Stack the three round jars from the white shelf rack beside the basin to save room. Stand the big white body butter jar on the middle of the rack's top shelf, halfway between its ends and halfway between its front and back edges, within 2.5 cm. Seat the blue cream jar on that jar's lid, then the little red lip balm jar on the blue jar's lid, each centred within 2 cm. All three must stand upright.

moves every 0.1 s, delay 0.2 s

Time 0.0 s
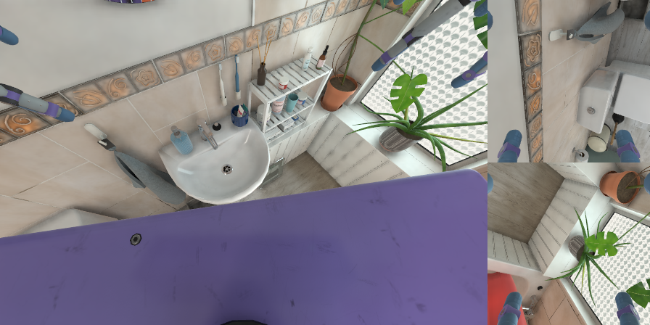C563 R600546346515590541588470536195t500390679i609500679m500609679r391500679 L397546300479590538596526492196t500610679i610500679m500390679r390500679 E492563

hold
E493490
E475466
E455438
E443422
E447428
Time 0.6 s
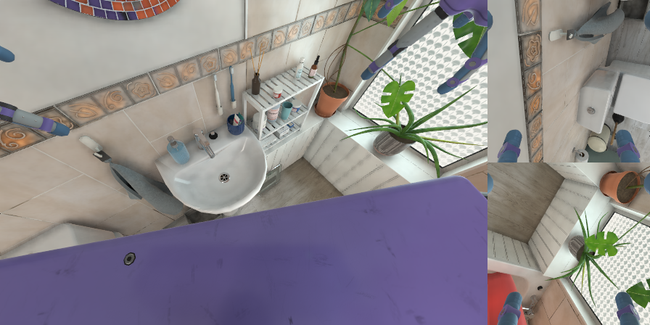C558 R593547350512590542586470540195t500390679i609500679m500609679r391500679 L394547293477590537597526498196t500610679i610500679m500390679r390500679 E488558

E465453
hold
hold
hold
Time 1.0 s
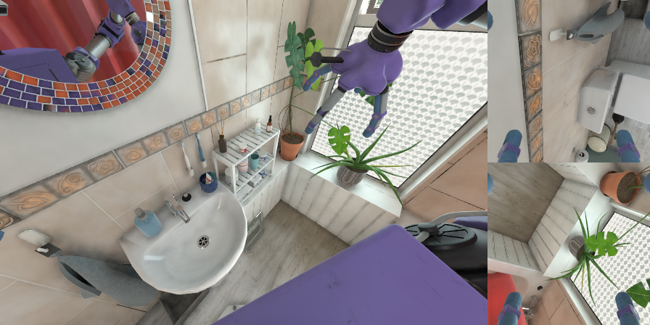C542 R567553363503590543576470557195t500390679i609500679m500609679r391500679 L383553267470590532595526517196t500610679i610500679m500390679r390500679 E477542

hold
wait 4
R498502500499500501500
R496504500498499502500
R494505501498499502500
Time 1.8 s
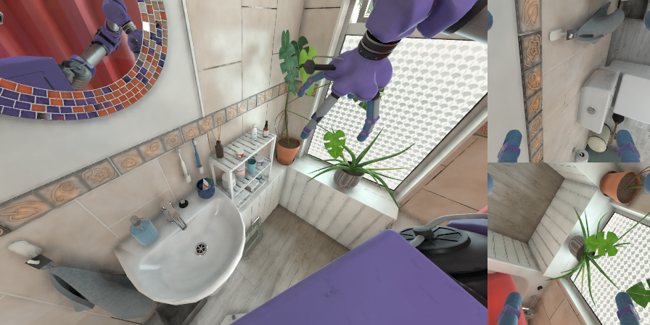C541 R565554363503590543576470558195t500390679i609500679m500609679r391500679 L383554265470590531595526518196t500610679i610500679m500390679r390500679 E476541

R493507501497498503500
R491509500496498504500
R488511500496498505500
R487512500495498505500
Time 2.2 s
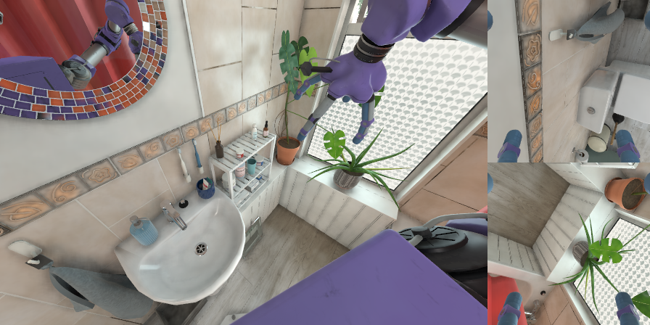C541 R563556364499592540575475561195t500390679i609500679m500609679r391500679 L383554265470590531595526518196t500610679i610500679m500390679r390500679 E476541

R484512499494498506500
R483513500493497508500
R481515499493497509500
R479516498492498510500
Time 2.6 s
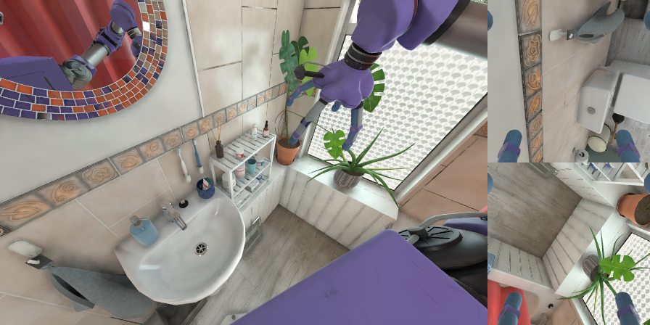C541 R557562363491594532575486564195t500390679i609500679m500609679r391500679 L383554265470590531595526518196t500610679i610500679m500390679r390500679 E476541

R477516497491499511500
R476515497490499512500
R475516497489499513500
R474515497489500513500
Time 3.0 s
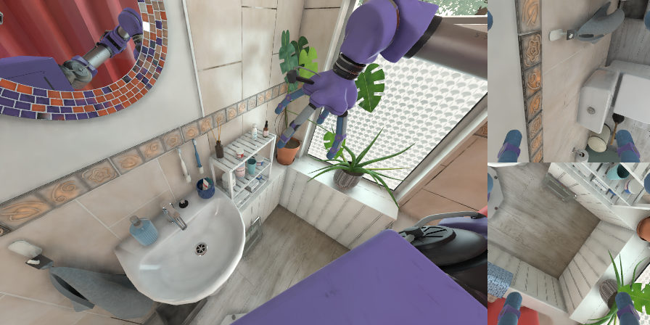C541 R547568362476595520574505567195t500390679i609500679m500609679r391500679 L383554265470590531595526518196t500610679i610500679m500390679r390500679 E476541

R472514496488501514500
R472513497487502516500
R471512499486503517500
R471510500486505517500
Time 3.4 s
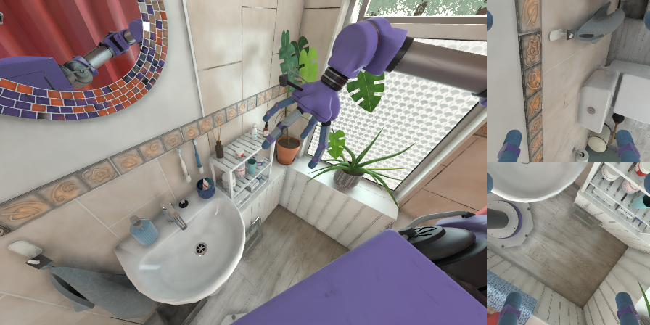C541 R536575359458591505571530563195t500390679i609500679m500609679r391500679 L383554265470590531595526518196t500610679i610500679m500390679r390500679 E476541

R472508501485507517500
R473508503484508518500
R474507507483510518500
R475506509483511518500
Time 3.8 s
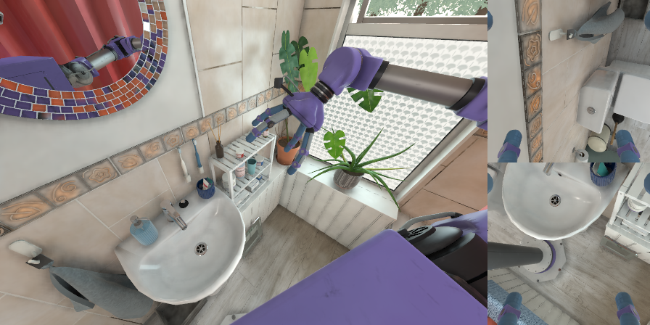C541 R523578359437577490565559548195t500390679i609500679m500609679r391500679 L383554265470590531595526518196t500610679i610500679m500390679r390500679 E476541

R478506513482513518500
R482506519481515518500
R484507522480517517500
R487508525480518516500
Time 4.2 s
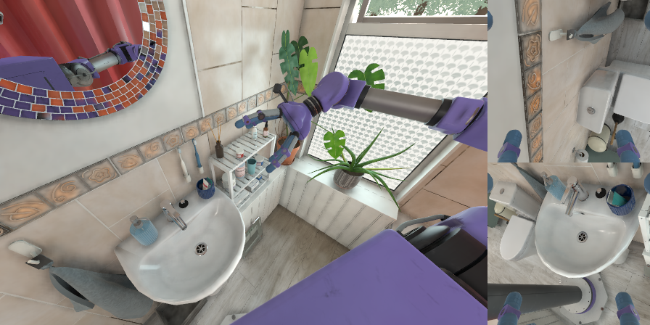C541 R513580362418556485553583520195t500390679i609500679m500609679r391500679 L383553265470590531595526518196t500610679i610500679m500390679r390500679 E476541

R491510530480519516500
R495512533481520515500
R499514534481520514500
R502516534482521514500
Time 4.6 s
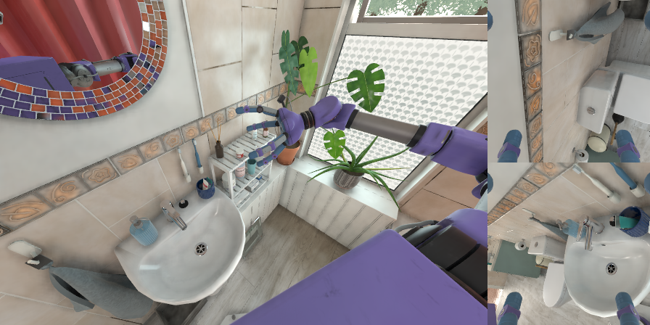C541 R508583373405532495532593482195t500390679i609500679m500609679r391500679 L383554265470590531595526518196t500610679i610500679m500390679r390500679 E476541

R505517534483521513500
R507519533485522511500
R509520531486521510500
R511521528486521509500
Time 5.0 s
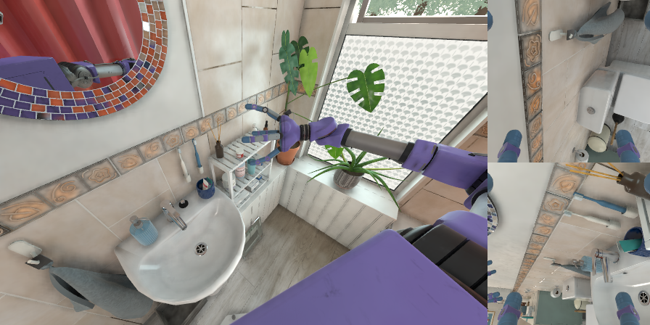C541 R509589388403515517505588453195t500390679i609500679m500609679r391500679 L383554265470590531595526518196t500610679i610500679m500390679r390500679 E476541

R512522525487520508500
R511525521487519505500
R511527517487518504500
R511529513487517503500
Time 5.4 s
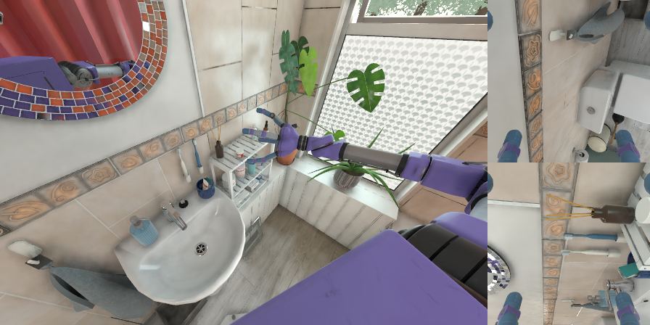C541 R514597400409508541479576438195t500390679i609500679m500609679r391500679 L383554265470590531595526518196t500610679i610500679m500390679r390500679 E476541

R510531508487515501500
R509533503486514500500
R508536498485512499500
R506537494484510498500
